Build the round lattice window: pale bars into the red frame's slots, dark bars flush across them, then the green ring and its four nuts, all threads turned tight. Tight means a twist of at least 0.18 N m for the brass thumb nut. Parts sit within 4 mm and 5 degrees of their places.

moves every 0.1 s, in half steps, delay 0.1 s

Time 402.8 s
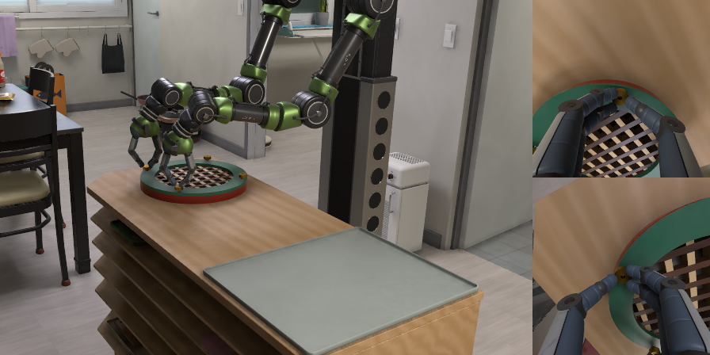C519 R406660743501600499599499517011t500486646i512514646m488513647e483611806 L438659698500600499403501526009t500514646i512487646m488489646e532608727

R500510503501660502500 L500514503501658502500
R500510503503662500500i500497500 L501514504504660502500i500499502m500497502
R500510503503662500500 L501514504506662501500
R501508504504654499500i500497500 L501512504504654499500m500496503
R499500506504614499500t500503500 L502504506504614499500i500497503
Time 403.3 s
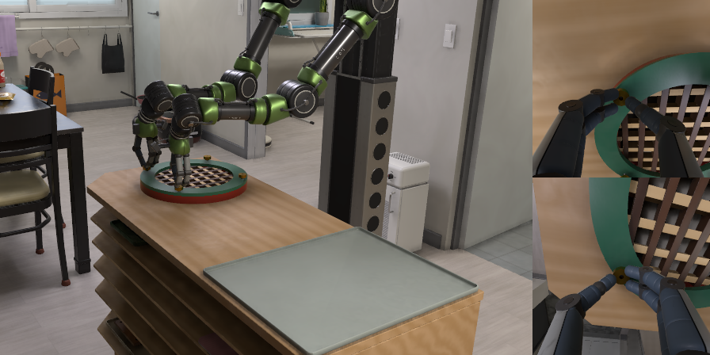C519 R406660743500600497554498416012t500484646i512513646m488513647e473602793 L438659697500600497486503599008t500514646i512489645m488489645e518594718

R499492506504558499500 L501496507506558501500m500495503
R500490503503480500500 L501494507506480501500m500495503
R498488501501416502500t500503499i500497500 L501494504503416500500i500496502m500495502
R500490500500372503500t500503499 L503494503503372500500i500495502
R500492503501352504500 L504494505504352502500i500499500
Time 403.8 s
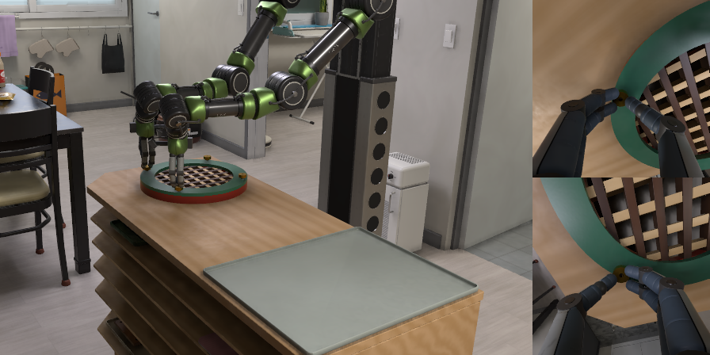C519 R406659743501600498555498417010t500486646i512514647m488513647e475603794 L437659697500600498485502599010t500514646i512486648m488487647e520597719

R501494504501344504500 L501494504503344503500i500501499m500500499
R500496503501342504500t500499500 L501496504503342503500m500502499
R498498501499342506500 L498496501503342503500i500501499m500503499
R497498500499350506500i500501500 L498498501501350504500
R497496500498392507500t500499500i500502500 L497496500501392504500
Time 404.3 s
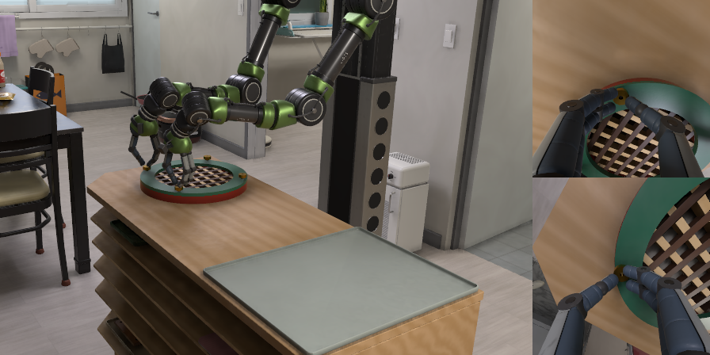C519 R406659743502600500598498519009t500487645i512511647m488513647e483612807 L438658697501600500403501524010t500514646i512487647m488487647e533608727

R497496500498438504500 L497498503501438504500
R500498500
hold
hold
hold
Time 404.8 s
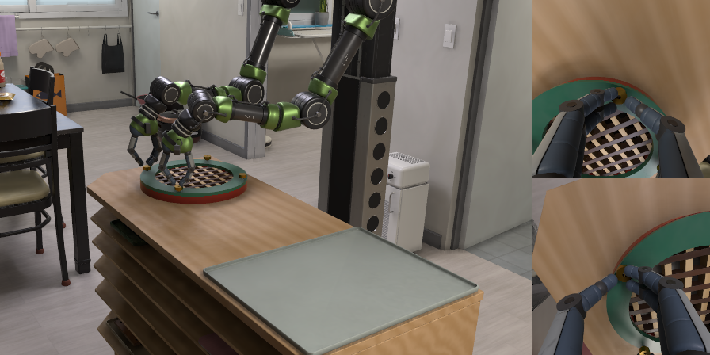C519 R405658742500600499590500544010t500486645i512513647m488513647e484613809 L437658697499600500400499497010t500514646i512487647m488487647e535610730

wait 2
R501508502 L503506500
R501516502500508500500 L503514500500508500500
R503518503500548500500 L504518502499548498500
R503518503500596500500 L503518503499596498500
R501518502502632499500 L503516503499634498500
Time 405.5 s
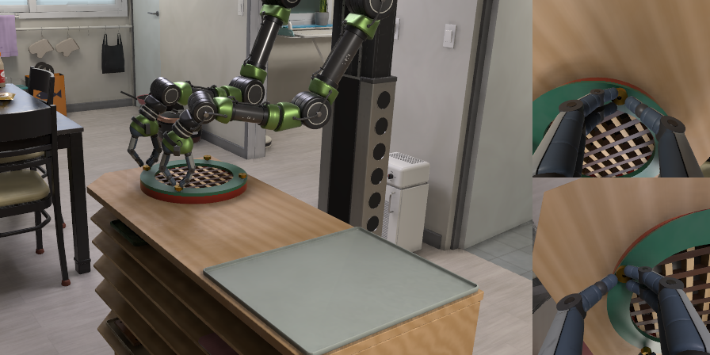C519 R406659743501600499597500526008t500486645i512510645m488511645e484612808 L438659698500600499401500517008t500514646i512488646m488489646e534609728

R498516501502652499500 L501516502500652500500m500497501
R498516501500658500500i500505502 L500514503501658502500m500496502
R500516503501660502500i500506503m500504503 L500514503504660502500i500498502m500495502
R500514503503660500500 L500514503504660499500m500495502
R500512503504652499500i500508504m500506503 L501512504504652499500m500494502
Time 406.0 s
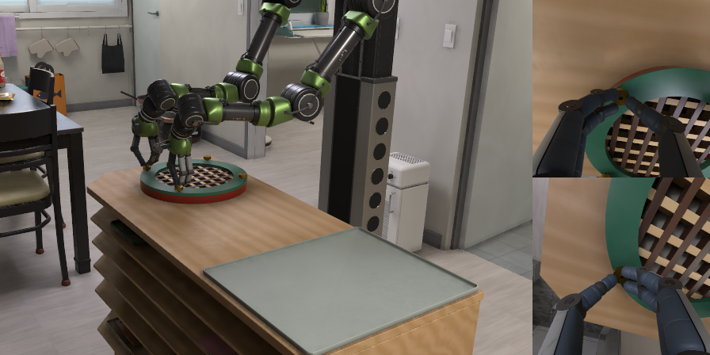C519 R406660743501600498578498437007t500486645i512509644m488510645e476604796 L438659698500600498456502590008t500514646i512488645m488489645e521598719

R499504506504612499500i500509504 L502504506504612499500i500497503m500494503
R498498504506558501500i500510504m500508504 L502496506504558499500
R500494503503480500500i500510504m500508504 L501494504504480499500i500496503m500494503
R498494501501414502500i500510504m500508504 L500494503503414500500
R500494500498370501500m500505502 L500494500501370502500
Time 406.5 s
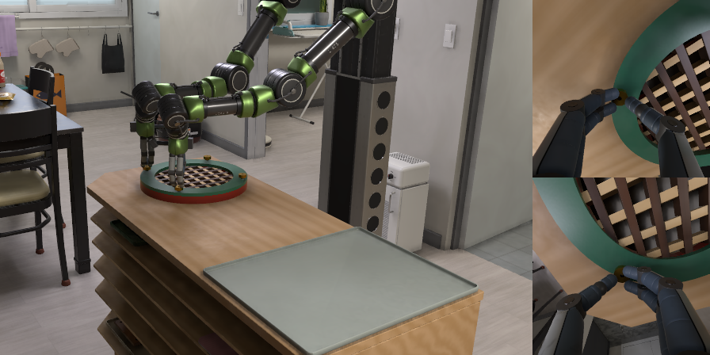C519 R405659743501600499547499412012t500486645i512513646m488516648e472601792 L437659698500600499494501600010t500514646i512487648m488486647e517594718

R503496500500350503500i500508503m500498499 L503494500501350502500i500498500
R504496502501344504500 L504496502501344502500i500501499m500499501
R501496502499342506500i500498499m500496498 L501496502503342503500m500503499
R500496500498342504500i500494498m500498499 L500498503503342503500i500501499
R499500498498350504500 L498498501501350504500i500501499m500503498
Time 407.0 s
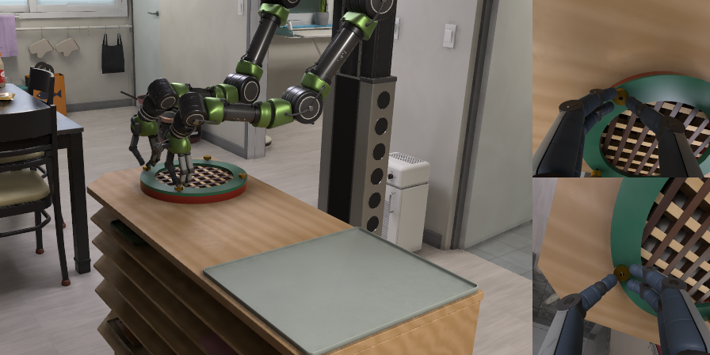C519 R406659743502600500600498497013t500486645i512517648m488514647e482611805 L438658697501600500410501544011t500514646i512486647m488485648e532607726

R499506498498390504500i500496498 L497506500501390504500m500502499
R497514500498446504500 L497512503498446504500
R498518504500524503500i500497499 L500516503500522503500
R500516503500588500500 L503516503500588500500
R500512503500630500500i500496499 L503516503500632500500
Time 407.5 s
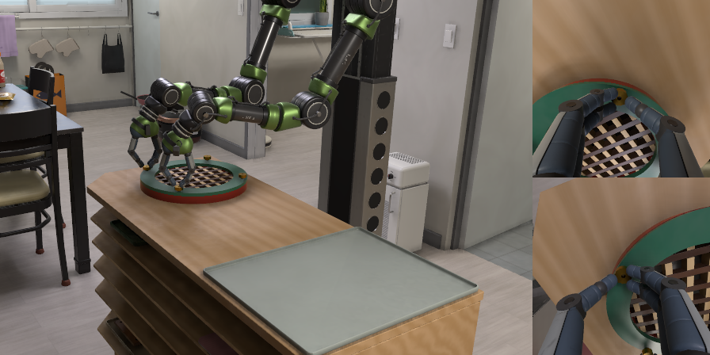C519 R406660743501600499597499526011t500486645i512514646m488513647e484612808 L438659697500600499401500517009t500514646i512487646m488488646e534609728

R498510501500652500500i500497500 L503516503500652500500
R498510501501660502500t500501500 L500514503501660502500
R500510503503662500500 L501514504503662500500i500499502m500497502
R500510503503662500500 L501514504503662500500
R500508503503654500500t500502500 L501512504504654499500i500498502m500496502
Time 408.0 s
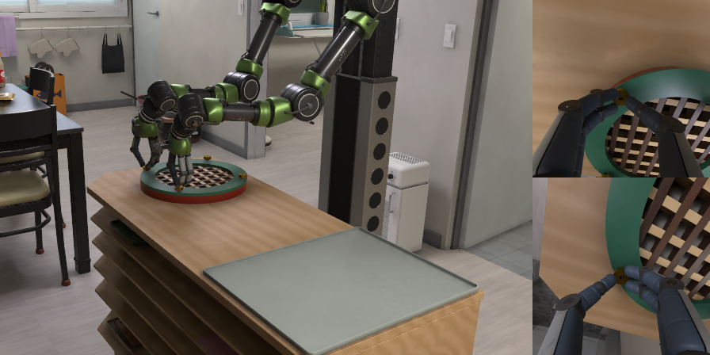C519 R406660743501600498578498437011t500485645i512513646m488513646e476604796 L438659697500600497455502589008t500514646i512488645m488489645e521598720

R501500504506612501500 L502504506506614501500m500496503
R498492504506558501500t500503500 L502496506507558499500i500497503
R498490501503480500500 L501494507506480501500i500496503m500495503
R498488501500416500500t500503500 L499492506503416500500
R498490501500372503500 L501494504503372500500
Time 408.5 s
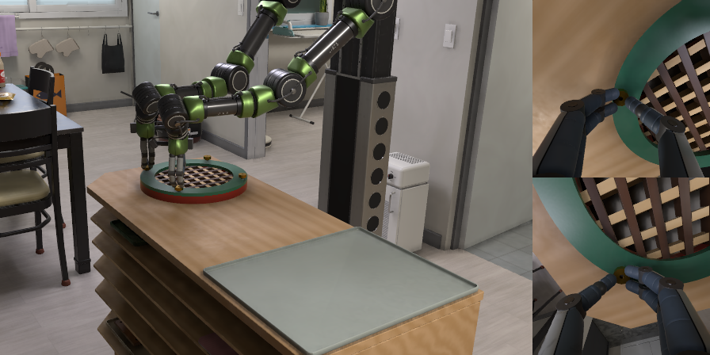C519 R406660743501600499547498412011t500485646i512514647m488513647e472601792 L437659697500600499494501600010t500514646i512486648m488487647e517594718

R500492503500352503500t500503499 L503494503503352500500i500500499
R500494503501344504500 L503496503503344503500i500501498m500499500
R498494501501342504500t500499500 L501496502503342503500m500502499
R498496501499342506500i500497499 L500496503501342504500
R499500498498350504500i500500499 L498498501501350504500m500502499
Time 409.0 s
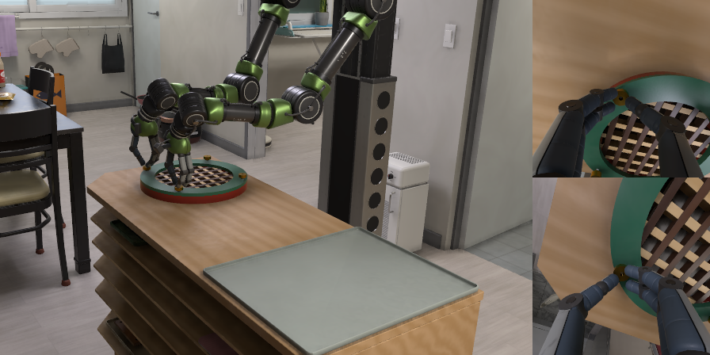C519 R406659743502600500599498487008t500488645i512512647m488513647e482611804 L438659697501600499416501554011t500514646i512487646m488485648e532607726

R499506498497392505500i500501500 L497506503501390504500
R497512500498446504500t500499500 L497514503501446504500
R500516503498524501500 L500516503500524503500
R501518504500588500500 L503516503500588500500
R501518504502630499500i500502501 L503516503499632498500
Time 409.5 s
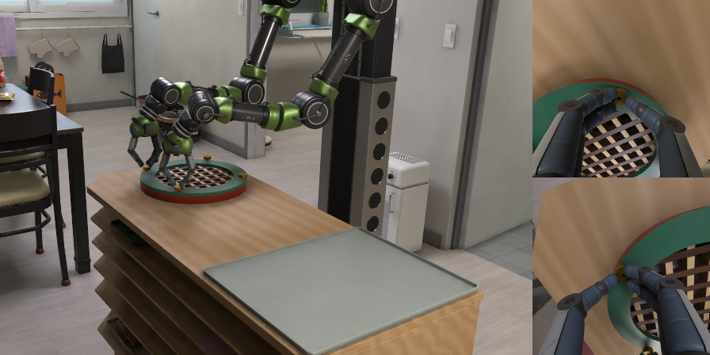C519 R406659743500600499594500533009t500486646i512511646m488513646e484612808 L438659697499600500400499509010t500514646i512487646m488488646e534609728

R498518504502652499500 L501516502500652500500i500500501
R498516504503658500500i500505502 L500514503501658502500
R499516506503662500500i500506503m500503502 L500514503503662500500m500497502
R499514506504662502500i500507504m500504503 L501514504503662500500i500499502
R499512506504654502500i500509504 L501512504504654499500m500496502
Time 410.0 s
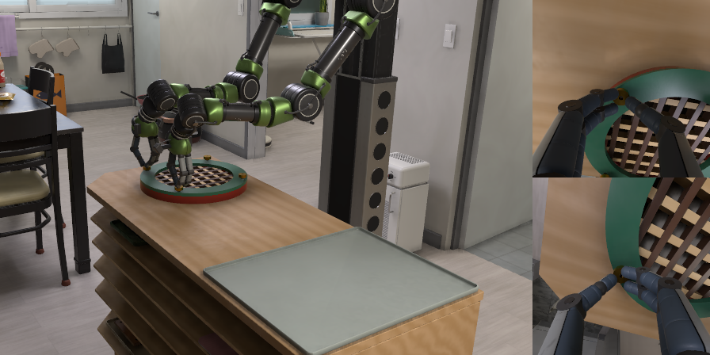C519 R406660743501600497578497438007t500485646i512508644m488510645e475604795 L438659697500600497455502589008t500514646i512488645m488489645e521598720

R501504507506614501500t500501500m500506504 L501504507507614499500m500495503
R499498506506558501500i500511505m500507504 L501496507507558499500i500498503
R500494503503480500500i500512505m500507504 L499494506504480499500i500497503m500495503
R501494502501416502500i500511504m500508504 L499492506503416500500
R501494502501372502500i500511504m500503501 L501494504503372500500m500496502
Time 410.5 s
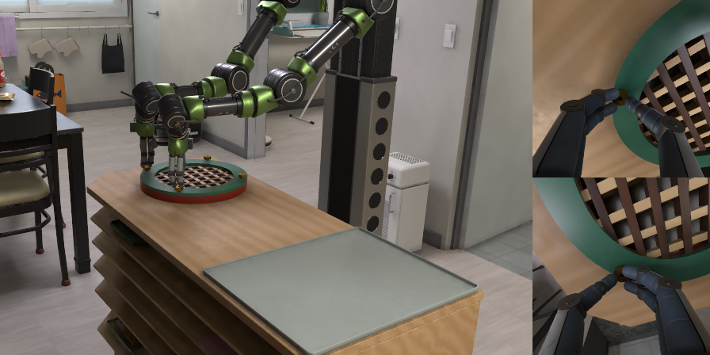C519 R405659743501600498541498409010t500486646i512511646m488514648e472601792 L438659697500600499501501600009t500514646i512488647m488487647e517594718

R503496503503352503500i500510503m500498499 L503494503504352502500i500499499
R503498503501346504500i500508502m500497498 L503494503503344503500m500500499
R501496502499344506500i500497498m500497498 L501494502503342503500i500501499m500502499
R500496500499342506500i500493498 L500496503501342504500i500501499m500503498
R499498498499350506500i500493498 L498500501501350504500
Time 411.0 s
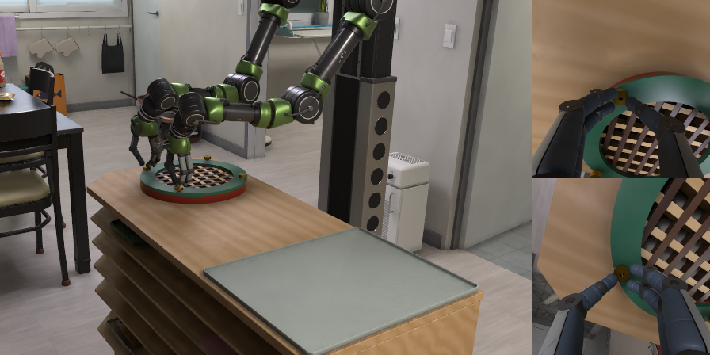C519 R406659743502600499600498497012t500486646i512518648m488513647e482611805 L438658697501600499410502544011t500514646i512487647m488486647e532607726

R497506500499390506500 L497506503501392504500
R497514500498446504500 L497514503501446504500
R498516501498524501500i500498499 L500516503500524503500
R500518503500588500500i500497499 L503516503500588500500
R498518504502632499500i500497499 L503516503499632498500
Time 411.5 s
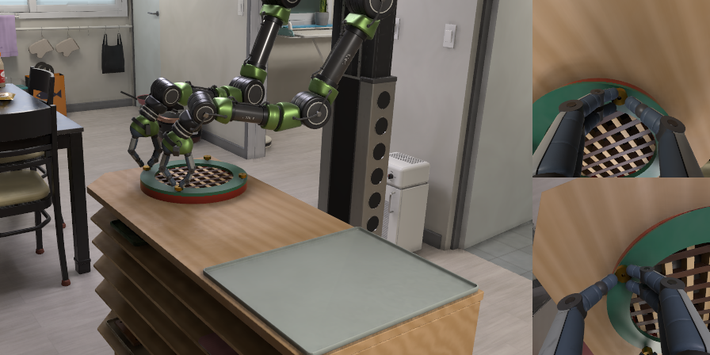C519 R406659743501600499594500533011t500486646i512515647m488512645e484612808 L437659697499600500400500509009t500514646i512488646m488488646e534609728

R498516504502652499500i500497499m500502502 L501514502500652500500i500499501
R498514504503658500500 L500514503501658502500i500498502m500497502
R498514504504662502500m500503503 L500512503503660500500
R499514506504662502500m500504504 L501512504503662500500i500497503m500496503
R499512506506654501500m500505504 L501510504504654499500i500496503
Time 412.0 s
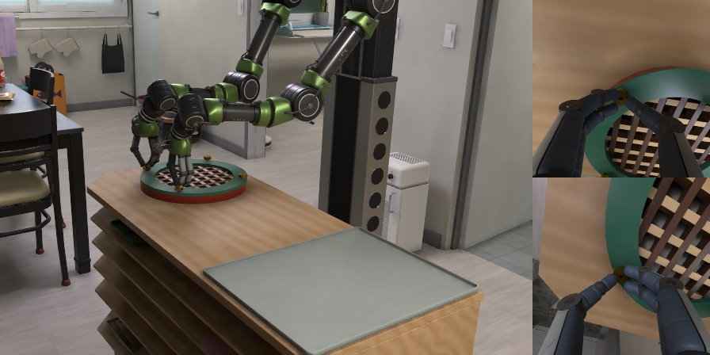C519 R406660743501600497578497438009t500485646i512513646m488510644e476604796 L438660697500600497455502589008t500514646i512489645m488489645e521598720

R499504506506614501500 L502504506507614499500m500495503
R499498506504558499500i500501500m500507505 L501496507507558499500i500495503m500494503
R498494504503480500500t500502499m500508505 L499494506504480499500i500494503m500494503
R498492504501416502500 L498492504503416500500
R500494503503372503500 L500494503501372502500m500495502
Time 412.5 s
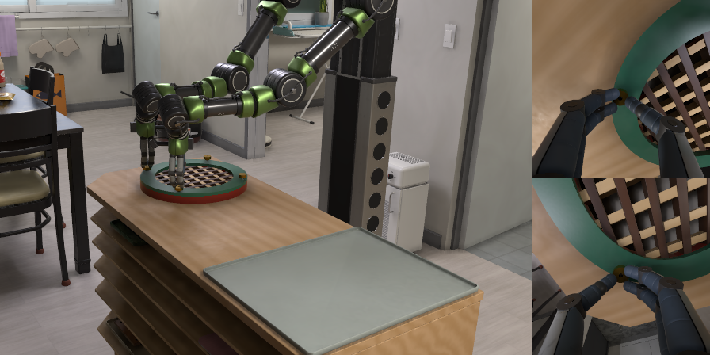C519 R406660743501600498541498409011t500486645i512513647m488514648e472601792 L438659698500600499501501600009t500514646i512488647m488487647e517594718

R501492502503352503500m500499498 L503494503503352503500i500499500
R503494503501344504500m500497497 L504494505503344503500i500502499m500499500
R501496502501342504500t500499501i500498500 L503494503503342503500m500503499
R498498501498342504500m500498499 L500496503503342503500i500502499
R497498500499352506500 L497498500501350504500m500503499
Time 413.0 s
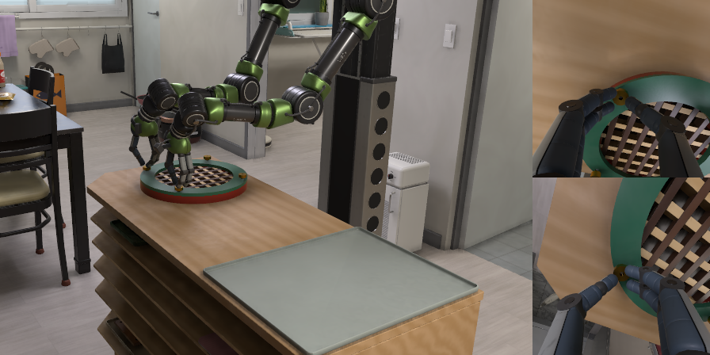C519 R406659743502600500600498498011t500486646i512513647m488514647e482611805 L438658697501600499410502544011t500514646i512486647m488485648e532607726

R497496500499392506500 L496498501501392504500i500501499
R497496500498438504500 L497498503501438504500m500501499
hold
hold
hold
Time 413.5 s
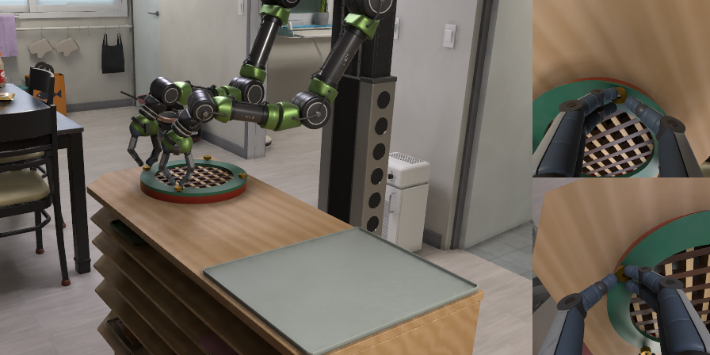C519 R405659742500600499590500544010t500486646i512513647m488513647e484613809 L437658697500600500400500497010t500514646i512487647m488487647e535610730

hold
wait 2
R503508500 L503508500
R503516500500508500500 L503516500500508500500
R503518503500548500500 L503518500500544500500
R503520503502596499500 L501516502500584500500
